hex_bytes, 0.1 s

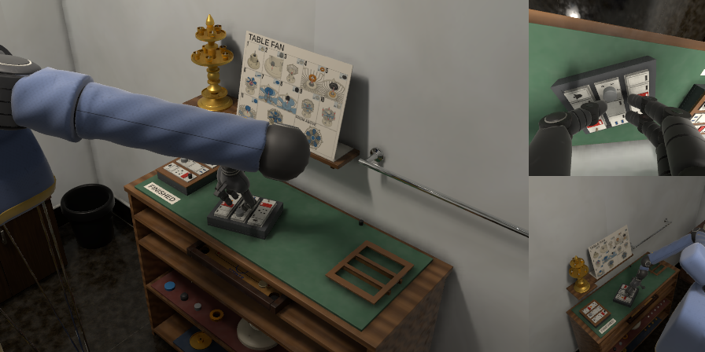R -96 1135 1522, 6 93 35, -78 -17 61, 31, tips 0 -27 176, 15 26 179, -15 25 178. Base. Camera 1238, -1 56 83, 100 1 0

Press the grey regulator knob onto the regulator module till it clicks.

80D83A823842931811CD2800800800800800800800800800800800800
